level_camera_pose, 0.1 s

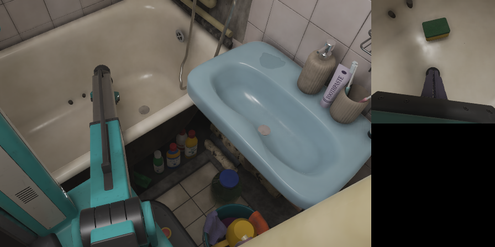R -367 1329 910, -2 93 -36, -98 5 17, 3. Camera 1379, 2 83 56, 100 -2 0
R408832477498593464402505517003

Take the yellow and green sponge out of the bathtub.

R406828472503593463400504503000
